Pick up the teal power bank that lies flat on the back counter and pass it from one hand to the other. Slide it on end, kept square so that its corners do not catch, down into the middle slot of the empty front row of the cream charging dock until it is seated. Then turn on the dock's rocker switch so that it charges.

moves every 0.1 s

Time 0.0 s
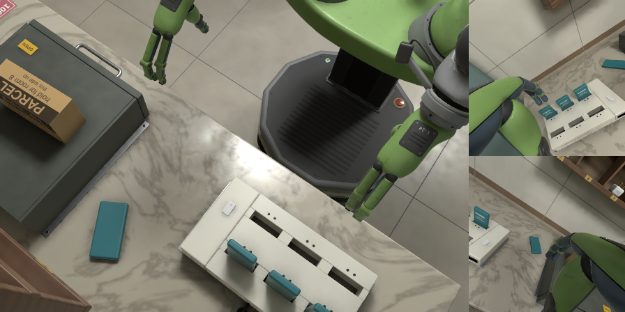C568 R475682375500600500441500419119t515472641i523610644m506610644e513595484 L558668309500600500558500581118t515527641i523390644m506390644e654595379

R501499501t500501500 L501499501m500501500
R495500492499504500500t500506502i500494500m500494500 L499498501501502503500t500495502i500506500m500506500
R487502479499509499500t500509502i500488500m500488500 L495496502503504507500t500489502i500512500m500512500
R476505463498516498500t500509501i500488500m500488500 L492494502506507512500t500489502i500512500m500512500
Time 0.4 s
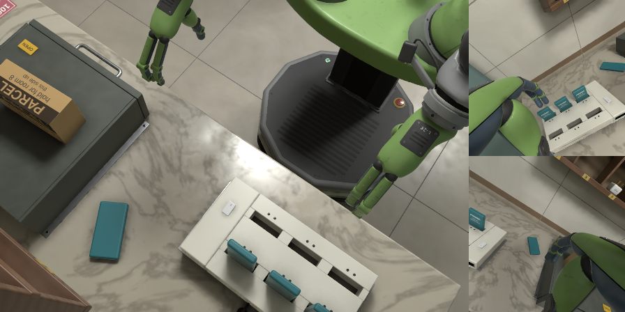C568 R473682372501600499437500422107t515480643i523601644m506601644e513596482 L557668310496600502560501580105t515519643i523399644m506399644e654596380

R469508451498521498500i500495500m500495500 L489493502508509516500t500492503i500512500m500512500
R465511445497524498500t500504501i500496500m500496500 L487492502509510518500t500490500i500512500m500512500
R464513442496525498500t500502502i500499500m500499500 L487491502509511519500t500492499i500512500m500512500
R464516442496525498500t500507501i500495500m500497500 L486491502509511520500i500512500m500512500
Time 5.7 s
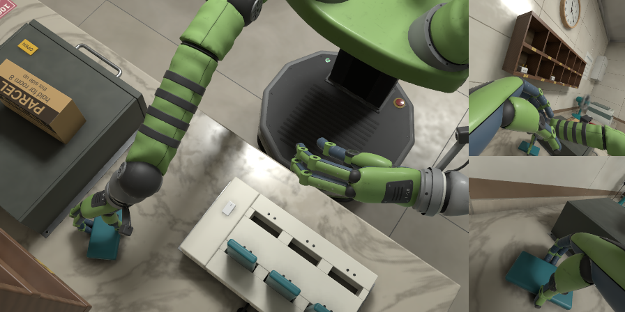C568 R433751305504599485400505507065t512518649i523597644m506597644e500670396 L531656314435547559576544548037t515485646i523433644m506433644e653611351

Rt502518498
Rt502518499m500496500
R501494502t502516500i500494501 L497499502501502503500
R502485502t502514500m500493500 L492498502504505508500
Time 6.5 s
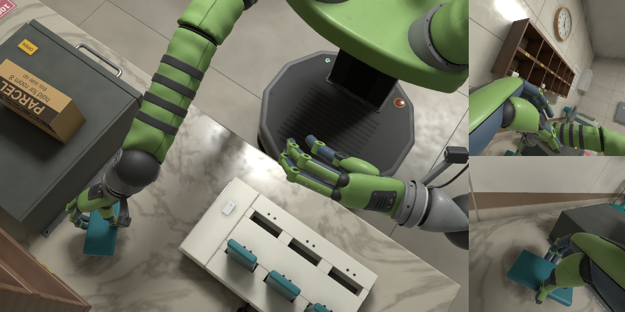C568 R434743306506598483400507504064t513523647i524601644m506601644e499658400 L527654315435535568573551544037t515485646i523432644m506433644e649619342

R519444516491482490500 L479495503510512521500
R521446517491480490500 L478495503510512521500
R523447518490480489500 L479496503510512520500
R525448519491479489500 L480496504509511519500
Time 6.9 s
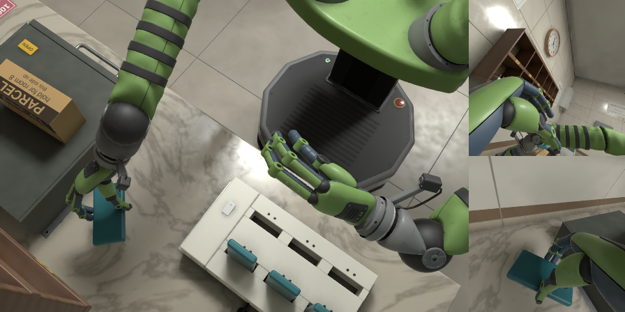C568 R441726310520595478403516484064t513523647i524601644m506601644e494639414 L520652316439513578566563541037t515485646i523432644m506433644e641632331

R526450519491479489500 L485498503508508515500
R528451520491479489500 L490498503505505510500
R529452520490479489500 L496498502
R530453520490479489500
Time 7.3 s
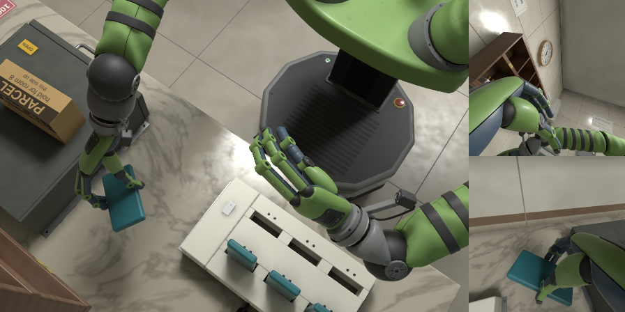C568 R451709317538589475413525458064t513523647i524601644m506601644e487629430 L516650316446497584559570540037t515485646i523432644m506433644e635642326

R531454520490479489500
R532456520490479489500
R533457520490480489500
R534458520491479488500
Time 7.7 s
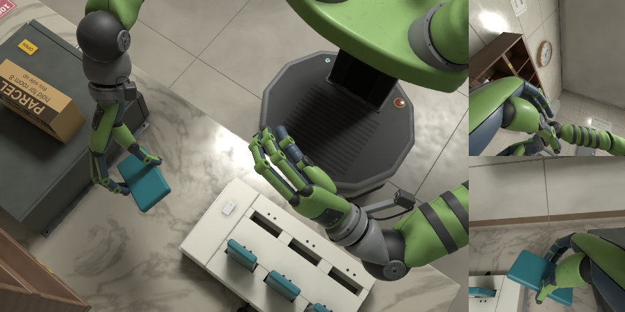C568 R462694323553581476428528437064t513523647i524601644m506601644e482625443 L516650316446497584559570540037t515485646i523432644m506433644e635642325

R535458521491479488500
R535459520491479488500e483507526
R536460520490479488500
R537461520490479488500
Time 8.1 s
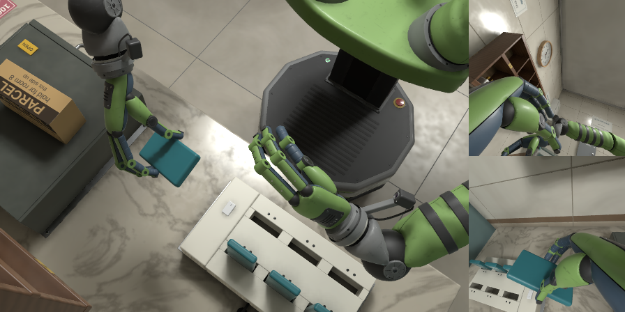C568 R474681329567572482447529420064t513523647i524601644m506601644e477626452 L516650316446497584559570540037t515485646i523432644m506433644e635642325

R539463520490479488500
R541464520491479489500
R542466519491479489500
R543467518491479489500
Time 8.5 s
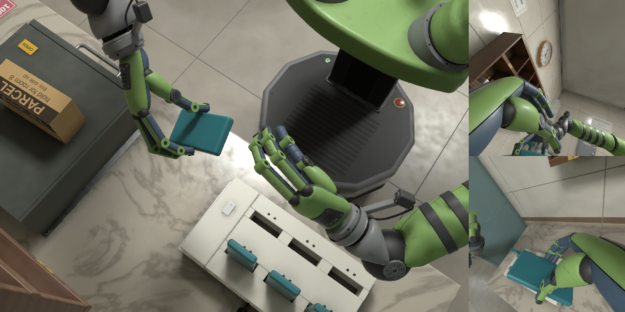C568 R487670336578563492470525408064t513523647i524601644m506601644e474627458 L516650316446497584559570540037t515485646i523432644m506433644e635642325

R541472516492481489500
R537477514493484490500
R528484510494488492500
R517490507
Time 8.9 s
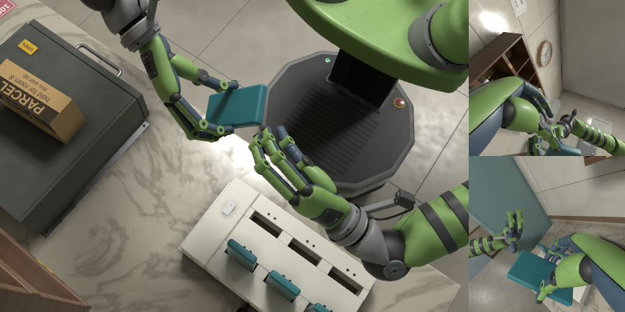C568 R499661341584554503491520402064t513523647i524601644m506601644e472629459 L516650316446497584559570540037t515485646i523432644m506433644e635642325

R508495504
hold
hold
hold
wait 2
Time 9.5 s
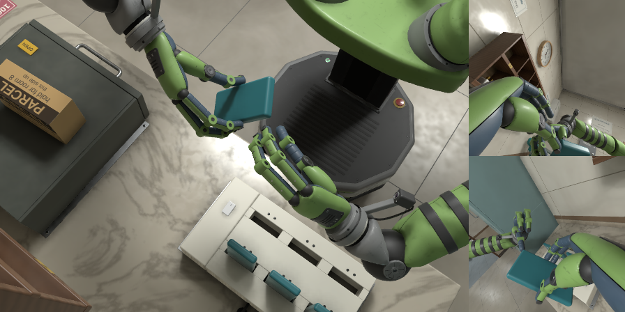C568 R501660342585552504494518402064t513523647i524601644m506601644e471630459 L516650316446497584559570540037t515485646i523432644m506433644e635642325

R501499500
R501500500 L502499501
hold
hold
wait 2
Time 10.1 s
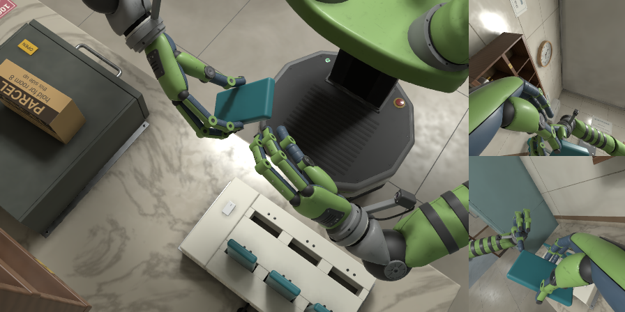C568 R501661342585552504494518402064t513523647i524601644m506601644e471630459 L516650316446497584559570540037t515485646i523432644m506433644e635642325

R498499499503504500500 L506501498494497503500
R495500497506509500500 L512503495489494506500
R492501495509515499500 L517505492483491509500
R491502493510519499500 L519507491481490510500
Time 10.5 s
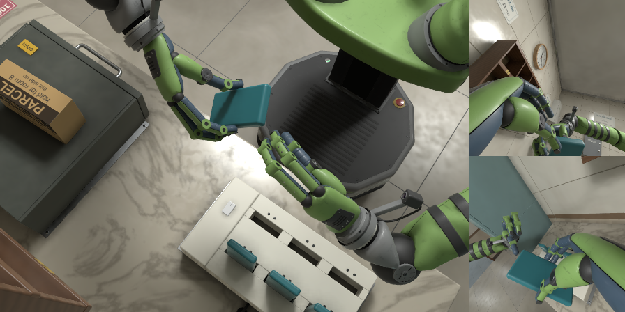C568 R499661340586552499484525404064t513523647i524601644m506601644e473628459 L519652315441503581552578535037t515485646i523432644m506433644e637641326

R490502492511521499500 L517508492480489511500
R490502491512522499500 L516508494480489511500
R493502491513522499500 L514508496479488511500
R494503491513522499500 L513508497479488511500
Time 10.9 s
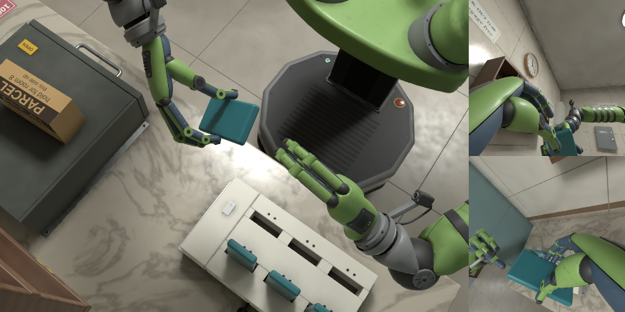C568 R496662336585551486463538415064t513523647i524601644m506601644e478622461 L523655312430513571539590522037t515485646i523432644m506433644e642640326

R495502490512522499500 L511508498479488511500
R496502489512522499500 L509509500480489511500
R498502489512521499500 L507509502480489511500
R500501489512521498500 L506509503479489511500
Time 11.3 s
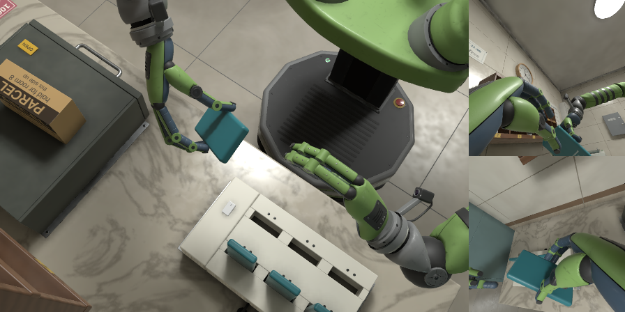C568 R495664332581553474446549432064t513523647i524601644m506601644e484616459 L525659311420518557526596505037t515485646i523432644m506433644e646639326

R501501489512521499500 L504509504479489511500
R502501488512522499500 L503509505479489511500
R503501487512522499500 L501509506480489510500
R505501487513522499500e518492482 L499508507482490510500e503497502
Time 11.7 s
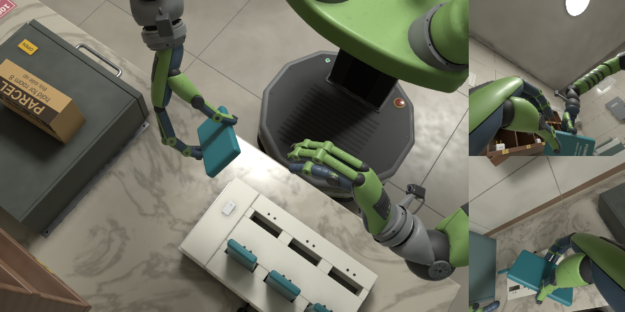C568 R495664328575556464434557451064t513523647i524601644m506601644e491611456 L526662311413520544516598487037t515485646i523432644m506433644e649638327

R506501486513522499500 L499506506486492507500
R508502486513522499500 L499504505491495505500
R509502485512522499500
R511501485512522499500 L500500502498499501500
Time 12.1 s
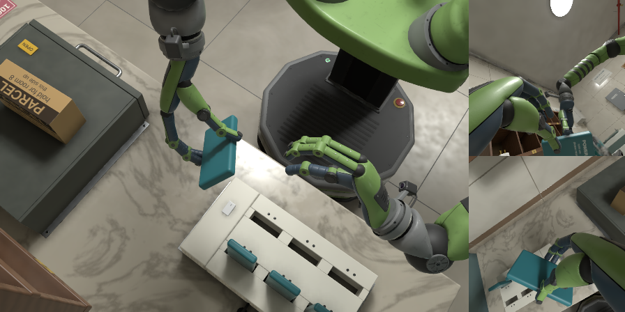C568 R497666322565561454426564479064t513523647i524601644m506601644e497609450 L525663312408519535511596476037t515485646i523432644m506433644e650637328

R512501484512521499500
R513501483513521499500
R514502483513521499500
R515501483513522499500
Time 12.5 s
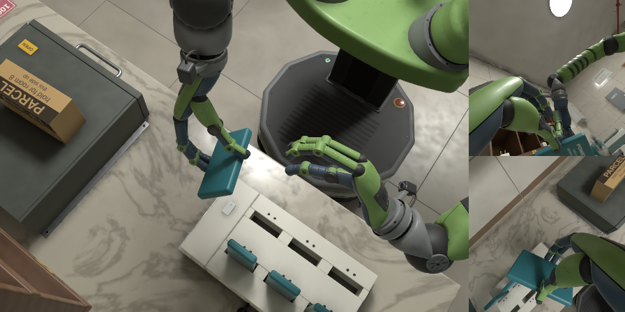C568 R500667316554567450425566506064t513523647i524601644m506601644e504609440 L525663312408520535511596475037t515485646i523432644m506433644e650637328

R517501483512522499500
R518501482512521499500
R517501484511518499500
R514501486509515499500
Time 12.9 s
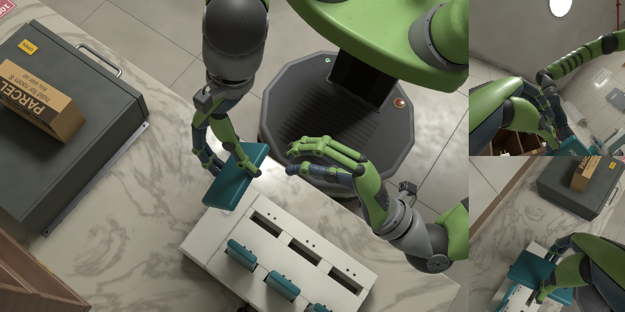C568 R505668310544573448430564531064t513523647i524601644m506601644e512613429 L525663312408520535511596475037t515485646i523432644m506433644e650637328

R510500492506510499500
hold
L500499502
hold
hold
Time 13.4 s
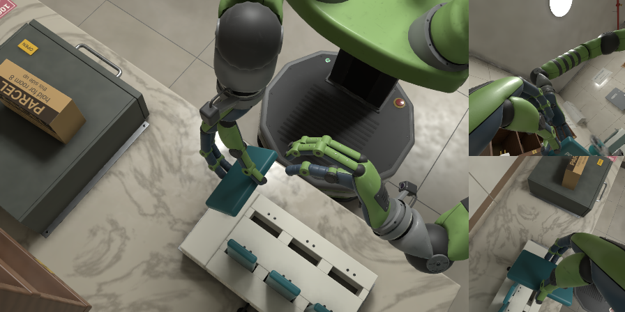C568 R507668308541575448432563538064t513523647i524601644m506601644e515615424 L525663312408520535511596475037t515485646i523432644m506433644e650637328

R500499501
hold
L499499502
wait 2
L491507506t500495500i500505500m500505500
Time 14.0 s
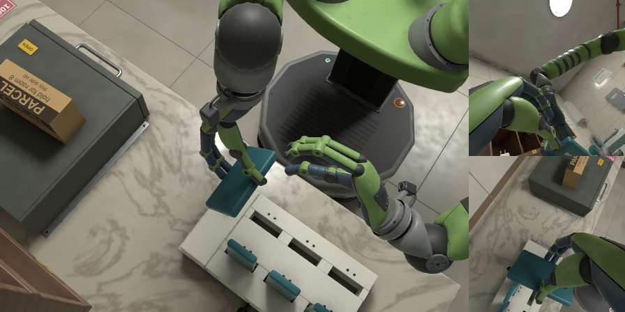C568 R507668308541575448432563538064t513523647i524601644m506601644e515615424 L525663312408520535511596475037t515485646i523433644m506433644e650637328

L481515509499499500500
L470524513t500495500i500505500m500505500
L464526513i499501500m500501499
L466525512t500492501i499504499m500503499
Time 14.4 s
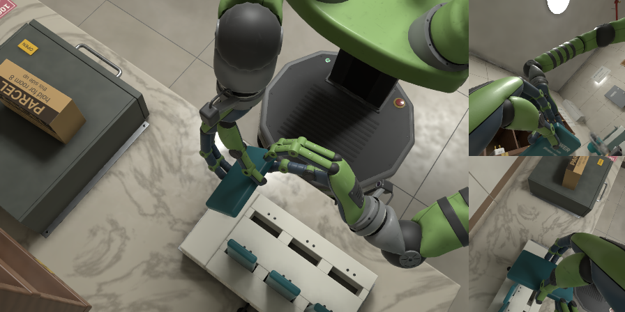C568 R507668308541575448432563538064t513523647i524601644m506601644e515615424 L516671315408520534511596475026t515479647i523438644m506438643e645642325

L472520510t499500500i500501500m500501500
L482513507
hold
Lt500502499
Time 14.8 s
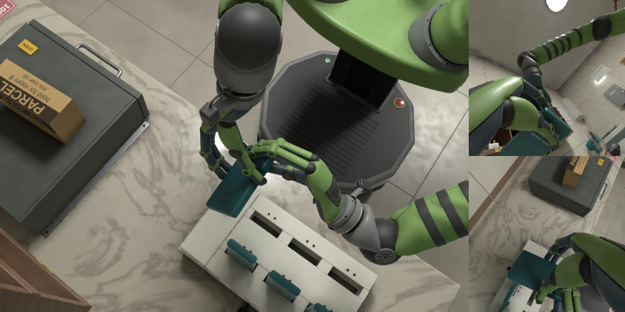C568 R507668308541575448432563538064t513523647i524602644m506602644e515615424 L510675316408520534511596475025t515479647i523439643m506439644e639647323

hold
Lt500501500
hold
Lt501500500i500504500m500505500
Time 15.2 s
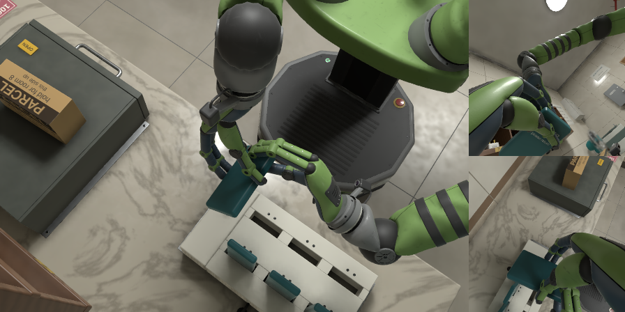C568 R507668308541575448432563538064t513523647i524602644m506602644e515615424 L510675316408520534511596475025t515480647i523439643m506440644e639647323

Lt501500500
Li500504500m500505500
Li500504500m500505500
L500499502t499500500i500504500m500502500
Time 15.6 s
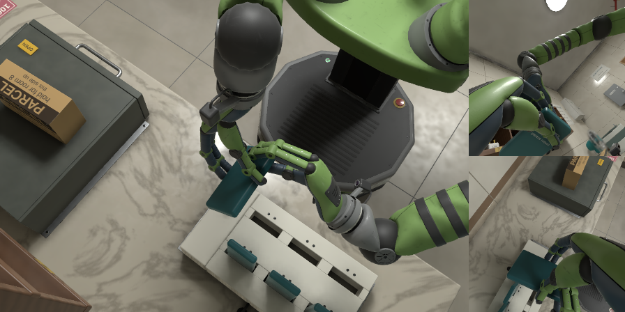C568 R507668308541575448432563538064t513523647i524602644m506602644e515615424 L510675316408520534511596475020t515480647i523444644m506445644e639647323

Li500505500m500500499
Lt500494501i499503499m500503499
Lt501481500i498509496m500507497
Lt502468498i497515492m500511495
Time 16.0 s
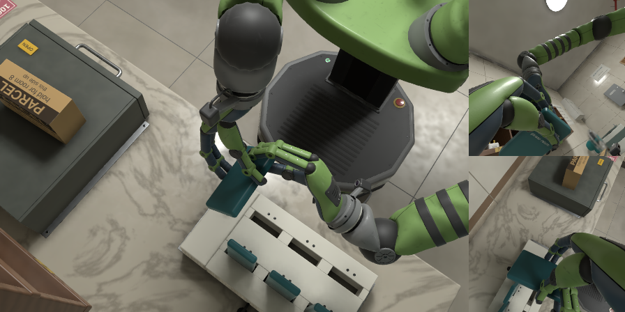C568 R507668308541575448432563538064t513523647i524602644m506602644e515615424 L510675316408520534511596475015t515477647i523446644m506446644e639647323

Lt503466497i497518491m499511495
Lt503466496i497519491m499513494
hold
hold
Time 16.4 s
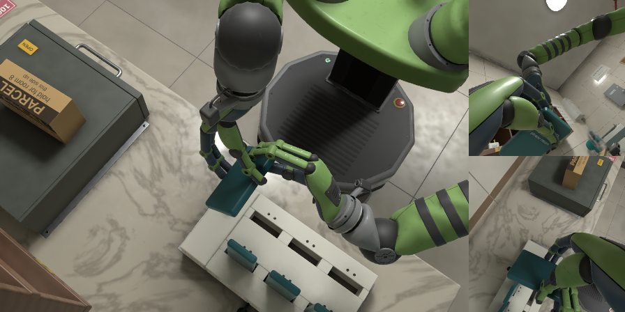C568 R507668308541575448432563538064t513523647i524602644m506602644e515615424 L510675316408520534512596475014t515475647i524447643m506446644e639647323

hold
R500499502t502510500i500494501m500494500
R499498502t501503500i500498500m500498500
R499497503t500499500i500501500m500501500
R498496504t500499500i500501500m500501500
R492490511t500498500i500502500m500502500 L500499502501500500500
R485485518500499501500t500498500i500502500m500502500 L501499501503499499500
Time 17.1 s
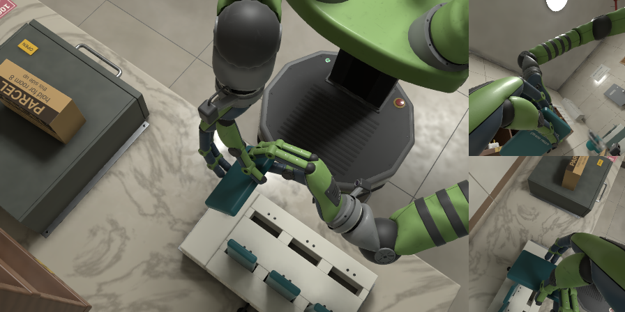C568 R506667309541575448432563538068t513521647i524603644m506603644e515615424 L510675316408520534511596475014t515475647i524447643m506446644e639647323

R476489523500495505500t500492500i500505500m500506500 L504502499506498498500
R471500523500489510500t501480498i500506500m500506500 L507506496508497497500
R472515518501484514500t501470496 L511511493513496496500
R477523512501482517500t501467497i499502500 L513514490517495495500
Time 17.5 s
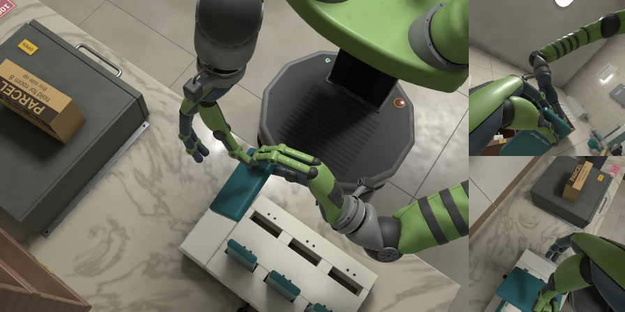C568 R498666315539578452425557532093t514502646i524610644m506610644e512611430 L511677315408519533515598483014t515475647i524447643m506446644e641647322

R484529506501481517500t501474496 L515515488520493493500
R488531502501481518500t501482496 L516515488521493493500t504467496
R492533500501480517500t501489496 L517514488522492492500
R493533499501481518500e498502499 L517515488523493492500
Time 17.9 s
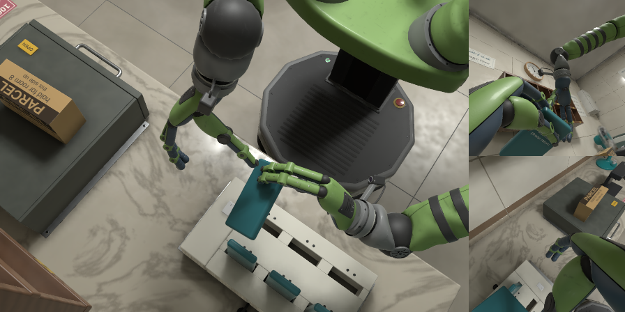C568 R493676317533586460410541515119t515474641i523610644m506610644e512611432 L516682311407519531522597507014t515475647i524446644m506446644e647648322

R495534498500481517500 L517514487523492492500
R496534497500481518500 L517514488523493492500
R497534496500481517500 L517514487523492493500
R499534496501480517500 L517514487522492492500
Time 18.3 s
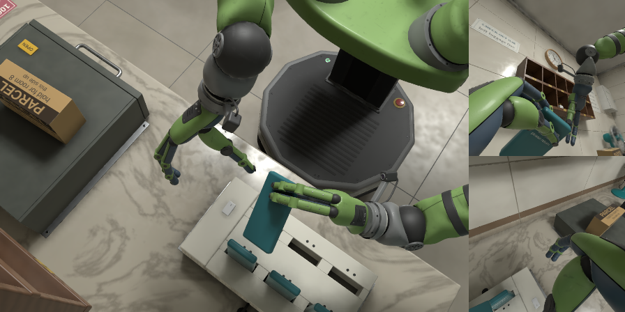C568 R491686316525591466403526497119t515472641i523610644m506610644e512611431 L521686307406519528527591531014t515475647i524446644m506446644e653647323

R500534496501481517500 L517514487523492492500
R502535495501481517500 L517514487523493492500
R503535495500481518500 L517514488523493493500
R504535494500480518500 L517514487522492493500
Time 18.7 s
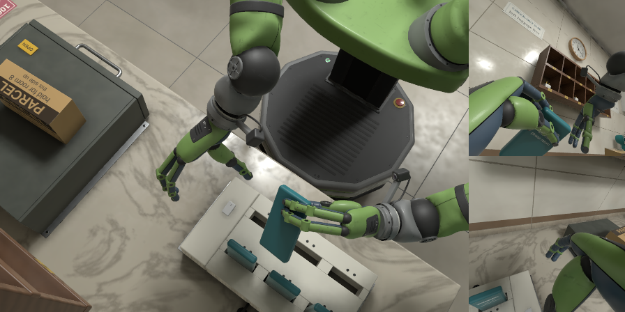C568 R490698314514595471403507477119t515472641i523610644m506610644e514612429 L526691302405519525531578555014t515475647i524446644m506446644e658645324

R505535494500480517500 L517515488522492492500
R505534494501481517500 L516515488522492492500
R507533494500482517500 L515516489523493492500
R507532495500483516500 L515517489523493492500
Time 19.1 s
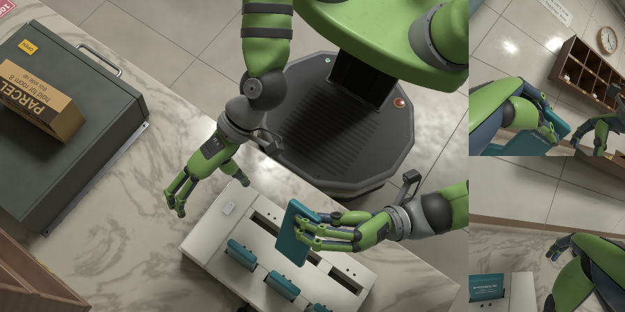C568 R491711312500596473412488454119t515472641i523610644m506610644e518613424 L532697297405521522530556577014t515475647i524446644m506446644e661642326

R507526496500485513500 L514519490523492492500
R506520497500488510500 L513519491523492492500
R504511499 L510521493522492492500
L508520495521493492500
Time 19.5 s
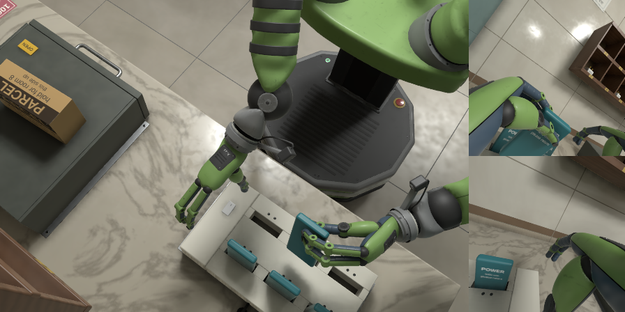C568 R493718310492596473422477442119t515472641i523610644m506610644e522615420 L536704294405523520527532591014t515475647i524446644m506446644e663639328

R501501501500499501500 L505519497518494493500e500498502
L502515499515495495500
L501510500510497497500
Lt505467497i495520490m500512494
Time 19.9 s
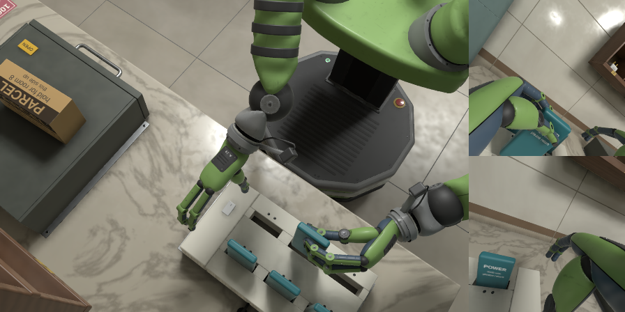C568 R493719310491596473423476441119t515472641i523610644m506610644e523616420 L538710293405525519522513597014t515475647i524446644m506446644e663639329

L500500502
hold
hold
hold
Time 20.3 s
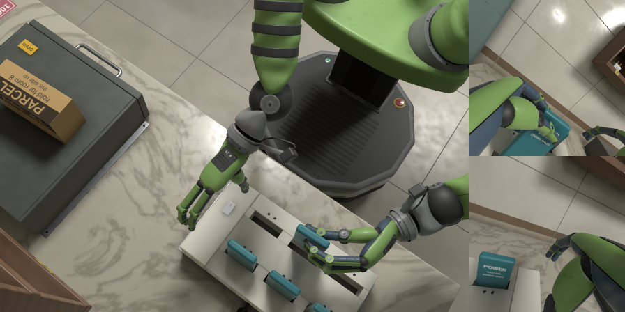C568 R493718310491596473423476441119t515472641i523610644m506610644e523615420 L538710293405525519522512597013t516475647i521446644m507447644e663639329

hold
R499499502
hold
hold
R499498502
Lt503468496
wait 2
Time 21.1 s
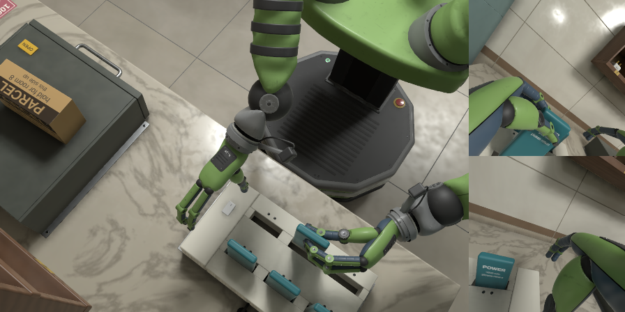C568 R493718310491596473423476441119t515472641i523610644m506610644e522615420 L538710293405525519522512597013t516475647i521446644m507447644e663639329

hold
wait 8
Lt502468496m499511495
hold
Li498520491
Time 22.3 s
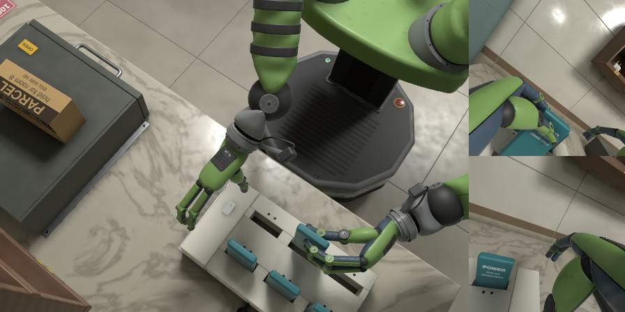C568 R493718310491596473423476441119t515472641i523610644m506610644e522615420 L538710293405525519522512597014t515475647i521446644m506446644e663639329

hold
hold
hold
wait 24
Lt504468497
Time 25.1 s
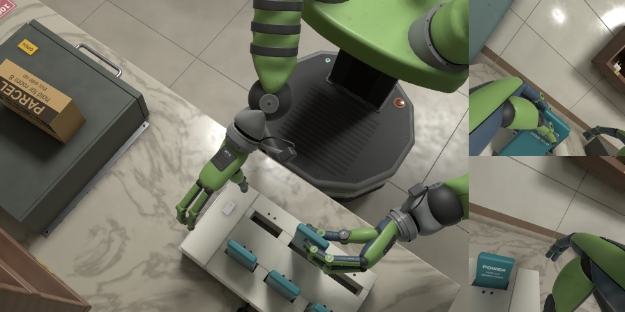C568 R493718310491596473423476441119t515472641i523610644m506610644e522615420 L538710293405525519522512597014t514475647i522446644m506446644e663639329

hold
hold
hold
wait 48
R501502501500498502500t500510502i500496500m500496500 L500502502499500500500
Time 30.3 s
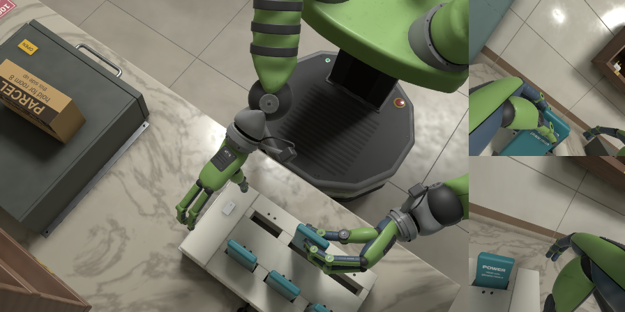C568 R493718310491596473423476441119t515473641i523610644m506610644e522615420 L538710293405525519522512597013t515474647i522446644m506446644e663639329

R502505501500496503500t500513504i500490500m500491500 L500505502498499500500
R503507501500494505500t499514503i500488500m500488500 L500509502
R502507501500494505500t500513501i500488500m500488500 L500511502
R502507501500493506500t500508499i500488500m500488500 L500513502499500500500
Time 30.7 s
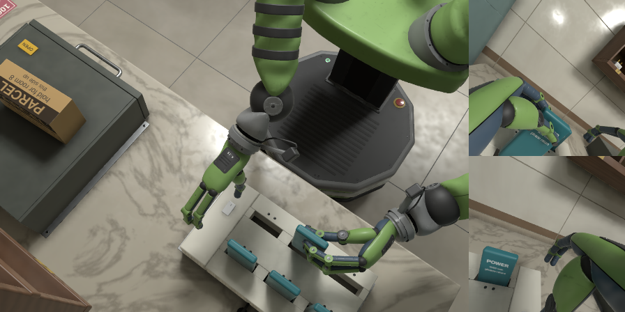C568 R493720310489595472427473437094t515489644i523597644m506597644e523616419 L538712293405525518521513597013t515475647i522446644m506446644e662640328

R502506501500494506500t500504499i500488500m500488500 L500514502
R502505501500495504500t500505501i500495500m500495500
Ri500495500m500495500 L500505501t504469497i498519491m499512495
Rm500496500 L500501501
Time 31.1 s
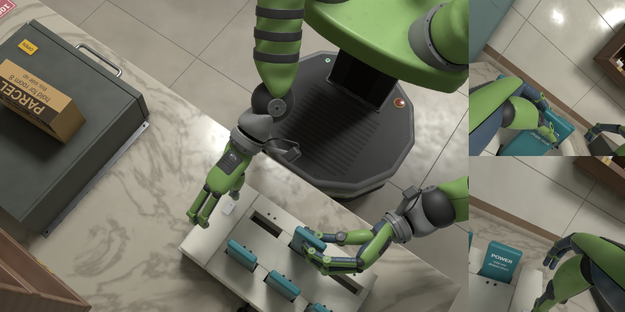C568 R494722310486595472432470433077t515494645i523586644m506586644e523617418 L538716293405525518522514597013t515475647i524446644m506446645e662643326

Rt500497500m500499500
Rt500506502i500491499m500495499
Rt500499498i500499500m500499500
Rt500499498i501500500
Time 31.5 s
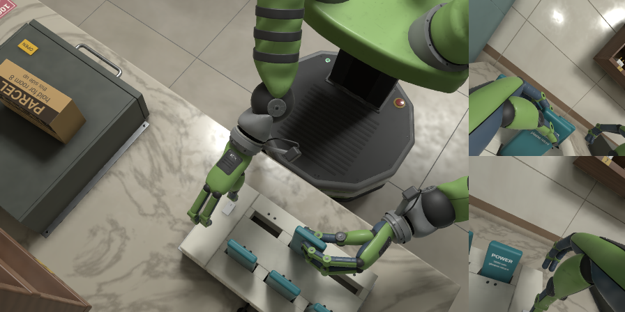C568 R494722310486595472432470433071t515496645i523581643m506583643e523617418 L538717293405525518522514597013t515475647i525446644m505446645e662643326

Rt500506501i500495500m500496500
Rt500499499i500502500m500501500
hold
Rt500496498
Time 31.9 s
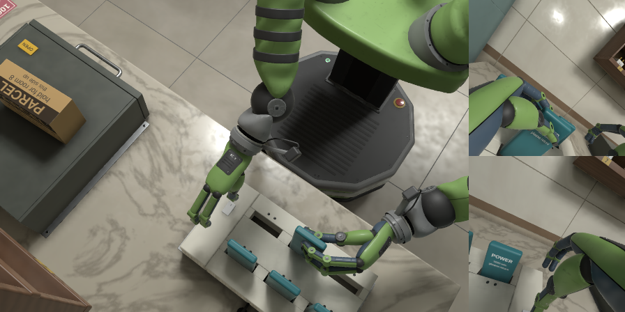C568 R494722310486595472432470433072t515495644i523582644m506583644e523617418 L538717293405525518522514597013t515475647i525446644m505446645e662643326

R500500501500499501500t500502500i500499500m500499500 L500501501
R500502501500498502500t500512503i499492499m500496499 L502507500502500502500
R501504501500496504500t500501500i500501500m500501500 L503513499503500504500e506522490
R501506501500495505500t500499499m500502500 L504518498503501505500
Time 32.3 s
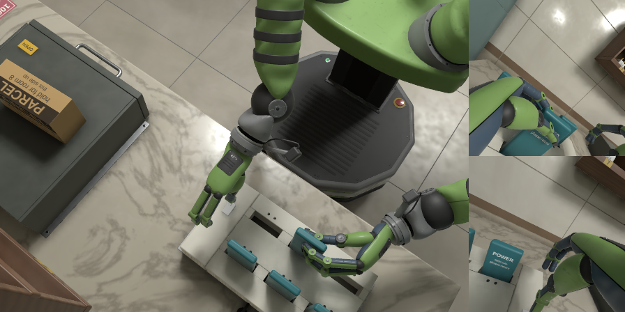C568 R494723310484595471434469432064t515502646i523579643m506581643e523617418 L538718293405524518521512597013t515475647i525446644m505446645e662645325

R502506500500494506500t500496499 L503519499502501504500
R502507501500494506500i500501500 L502518500
R502507501500494505500 L501514501501500501500t505468496i495518491
R502507501500494505500 L500510501
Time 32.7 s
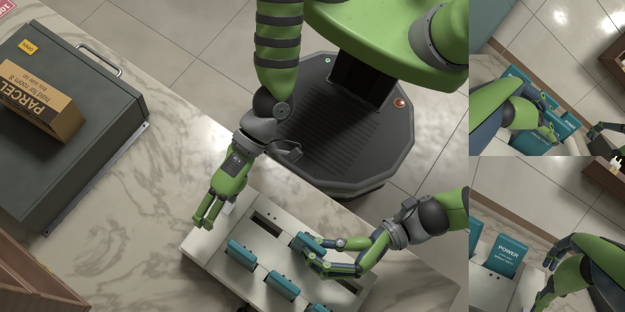C568 R494725309480593471441465428071t515498645i523583644m506584643e522618417 L539724292404520519522511597013t515475647i524446644m505446645e663653322

R502505500500494505500
hold
R501501501
hold
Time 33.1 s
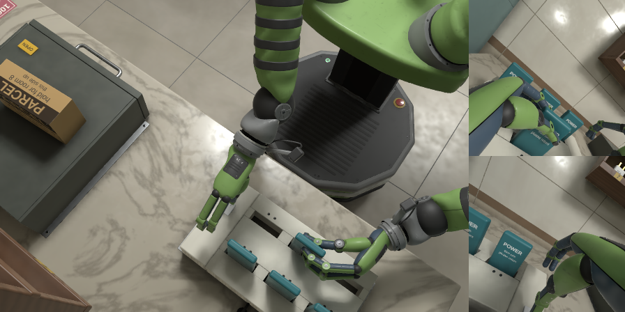C568 R494726309478593469446462425071t515498645i523583644m506584643e521619416 L539726292404520519522511597013t516474647i523445644m505446645e663654321

Lt504469497
hold
Lt503474498i498517492m500510495
R499501501 Lt501489500i499507497m500504498
R499503501 Lt500501500i499500500m500499500
R499505501 Lt500501500i499499500
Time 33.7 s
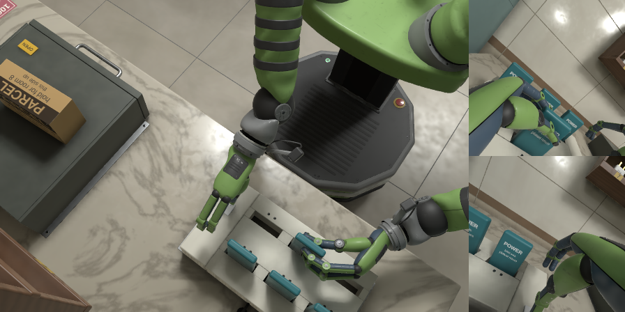C568 R494727309478593469446462425071t515498645i523583644m506584643e521619416 L539726292404520519522511597016t516475647i523444644m505445645e663654321

R499505501 L500500501t500501500i499499500m500499500
R499505501 Lt500502500i500498500m500498500
R499505501500500499500 L500499501t500504500i500496499m500495499
R500506501 L504490499t499511500i500490499m500489499
